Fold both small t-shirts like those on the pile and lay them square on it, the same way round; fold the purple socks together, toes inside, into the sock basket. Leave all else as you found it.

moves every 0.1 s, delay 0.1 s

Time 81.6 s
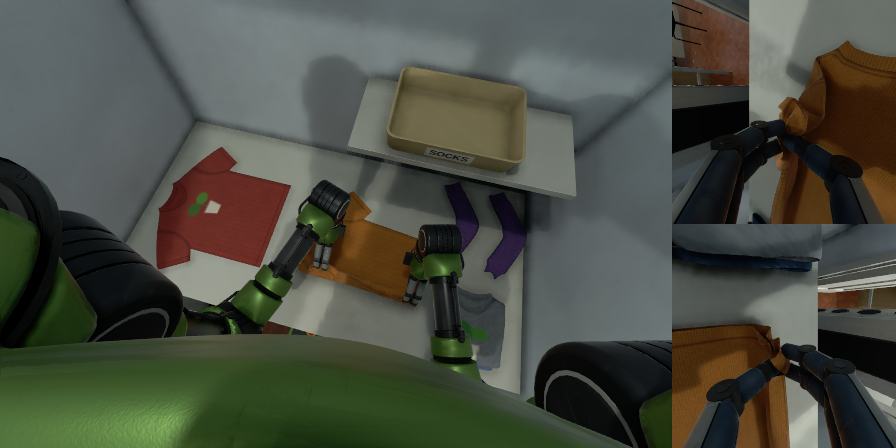C566 R552705285483577439479436426000t500493645i512505647m488505646e558652220 L492701308482577439520564574000t500507645i512494646m488494647e450654258

R502507507493501501500 L503509512493500502500
R502508506492500502500 L503510512492500502500
R502509506492500502500 L503512511492500502500
R502510505492501501500 L502513510492500502500t500473483
R501510505492501501500 L502514509492500502500
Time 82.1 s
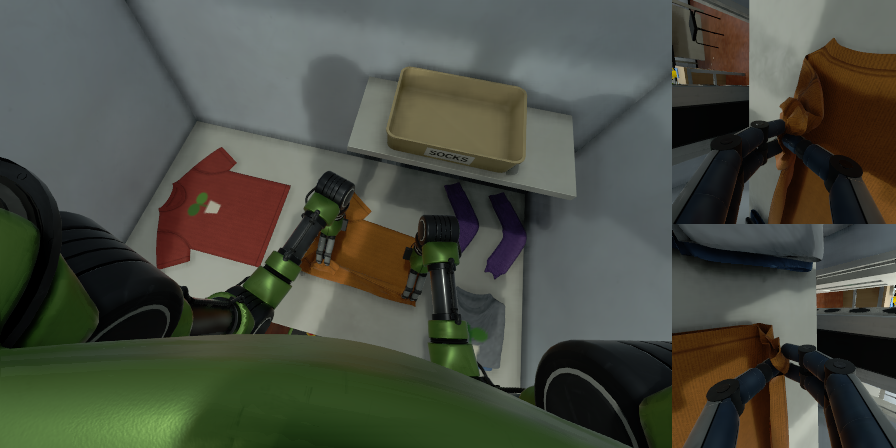C566 R552708288480569430481427434000t500493645i512505647m488505646e558653230 L494706313480568430518573566000t500506645i512494646m488494647e456653268

R501511504492501501500 L502515508493500502500
R501510503493501501500 L502515507493500502500
R501510502494500501500 L501514506494500502500
R500509501495500501500 L501512504495500501500
R500506501 L500508502
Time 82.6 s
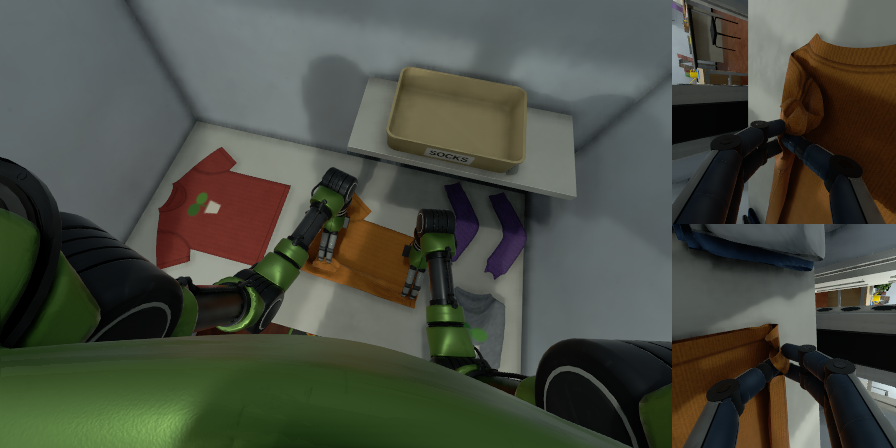C566 R553712289478561424481421442000t500493645i512505647m488505646e558654235 L495711315478561424516579558000t500506645i512494646m488494647e460652274

hold
hold
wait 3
R499500499
R499500498 L499500499
hold
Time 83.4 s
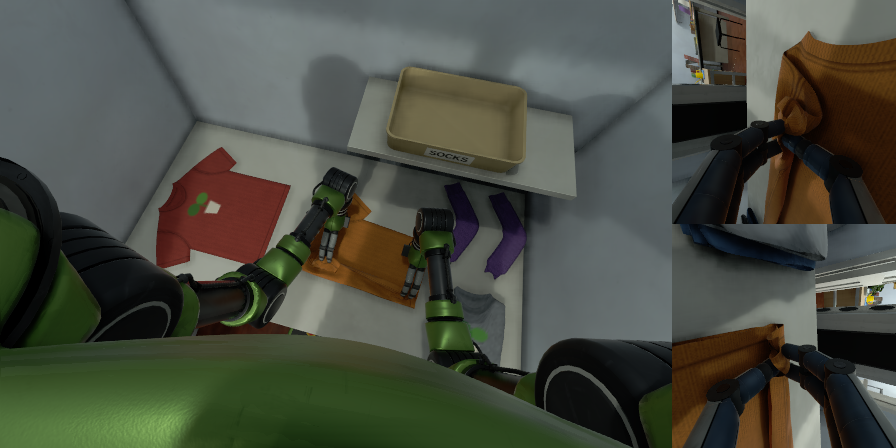C566 R553714290478559423481419444000t500493645i512505647m488505646e558654237 L495713316478559422516581557000t500506645i512494646m488494647e461651276

hold
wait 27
R500499499t500525484i500481489m500481489 L499498499t500477486i500519490m500519489
R500498499t500508494i500496496m500497496 L499497499t500493495i500504496m500504496
R500497499t500487500i500514500m500514500 L499497498t500513500i500487499m500486499
R499496498t500479501i500520500m500520501 L499497498t500521501i500481500m500481500
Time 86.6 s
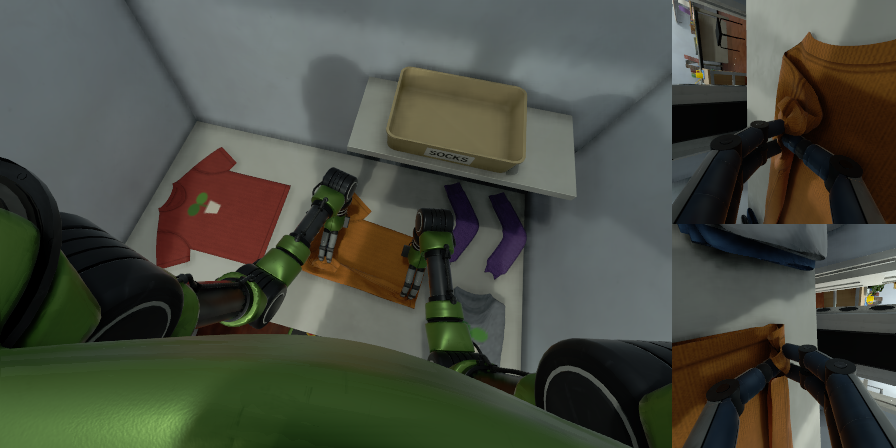C566 R553713289478559423481419444000t500493644i512507646m488506646e558654237 L495713316478559422516581556000t500507644i512493646m488493646e460651276

R499496498t500477501i500521500m500522501 L500497498t500523502i500479501m500479501
R499496498t500487500i500512500m500513500 L500496499t500514501i500488501m500488501
R499496498t500496500m500505500 L500496499t500504500i500496500m500496500
L499496499
R500497499m500499500 L499497498
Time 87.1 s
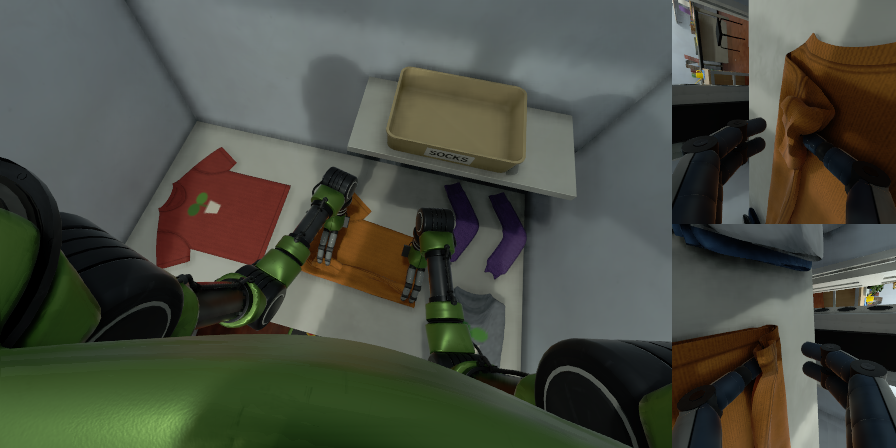C566 R553712289478559422481419444038t500472645i512526646m488527646e558654236 L495711316478559422516581557038t500528645i512473646m488473647e460651276

R500498499m500499500
R500498499
L500499499
hold
hold
R501496505503500499500 L501496503503500499500
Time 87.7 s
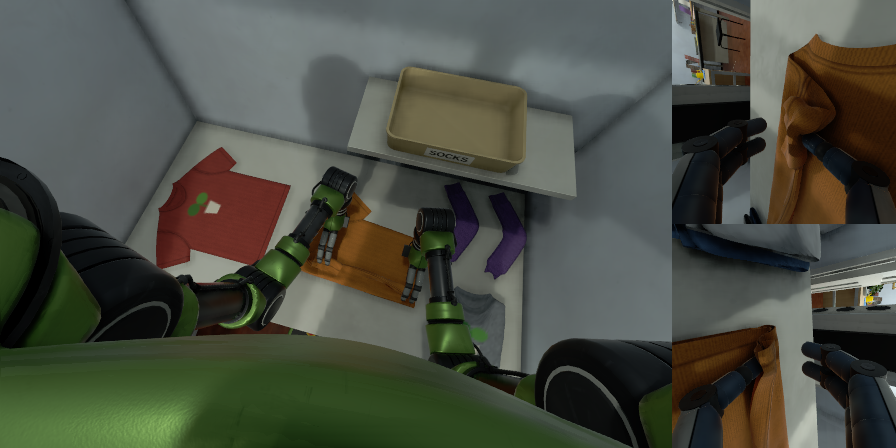C566 R553711289478559422481419444037t500472645i512526646m488526646e558654236 L494711315478559422516581556037t500528645i512474646m488474646e460652275

R503492511506500498500 L501493507507500498500
R504488516510500497500 L502491511510500497500
R504487517512500497500 L502490512512500497500
R504487516514500496500 L502489513514500497500
R504487515515501495500 L501488513515500496500
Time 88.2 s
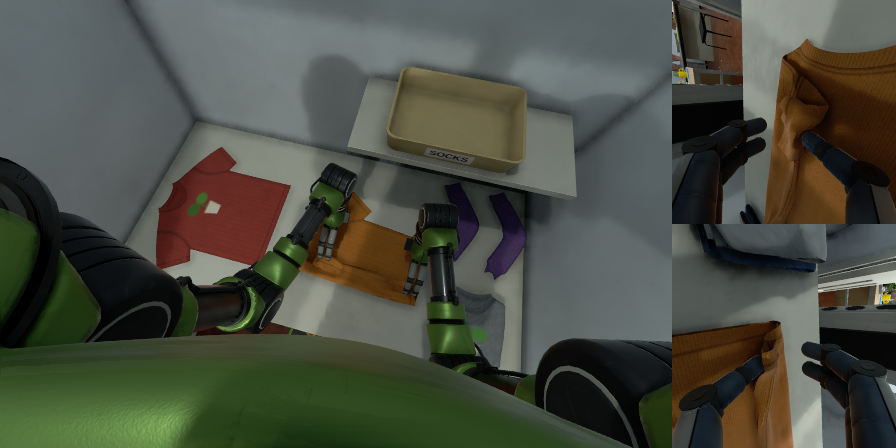C566 R554708295480569431479428434037t500472645i512526646m488526646e558654235 L495708320480569430519572566037t500528645i512474646m488474646e459652273

R504487513517501495500 L501488512517500495500
R503487511518501495500 L500488512518500495500
R502487509518501494500 L500488510519500495500
R502487508519501494500 L500488510519500495500
R502488508519501494500 L500488509519500495500
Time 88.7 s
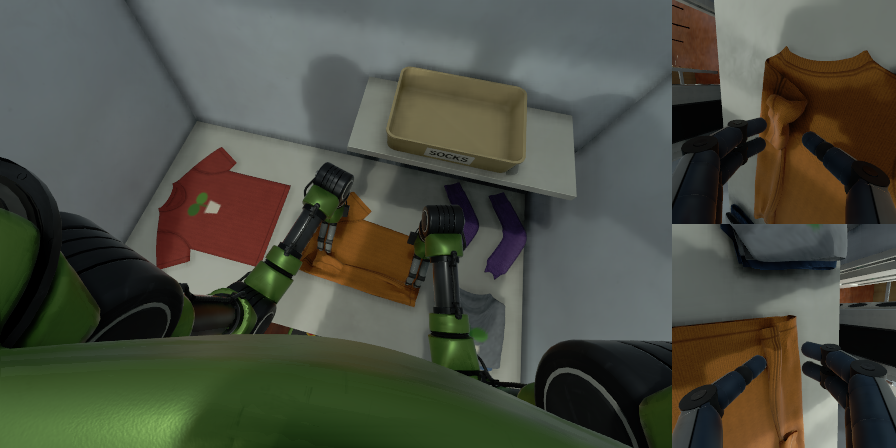C566 R556703300486585450473448419037t500472645i512526646m488526646e558653228 L496704325486585450523552582037t500528645i512474646m488474646e454653266

R502490508520501494500 L499489510520500495500
R502492508520501494500 L500491510520500494500
R502493509520501494500 L500492512520500494500
R503495511519501495500 L501494513519500494500
R504497512519502495500 L502496515519500495500
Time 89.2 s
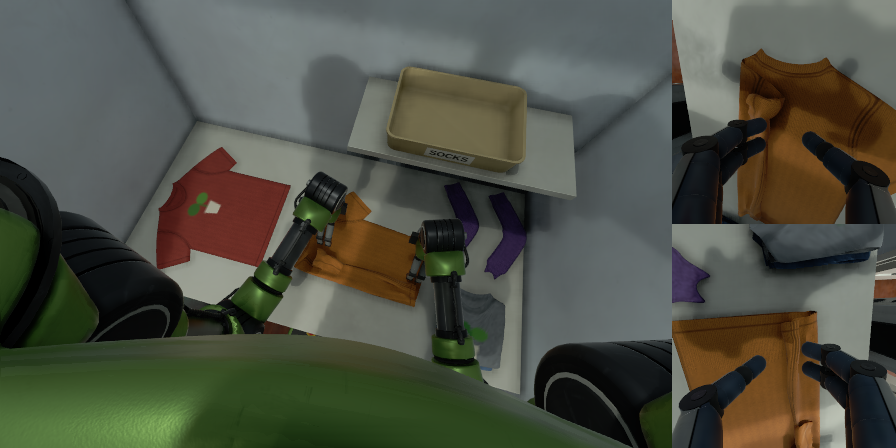C566 R557700305493597475468474409037t500472645i512526646m488526646e559652217 L496700331493596475526526593037t500528645i512474646m488474646e449654257

R504498514518502495500 L503498517518501495500
R504499515517502495500 L504499519517502495500
R504500515516502495500 L505500521516502496500
R504501515515502496500 L506501522515502496500
R504502514513502496500 L506502521513502496500
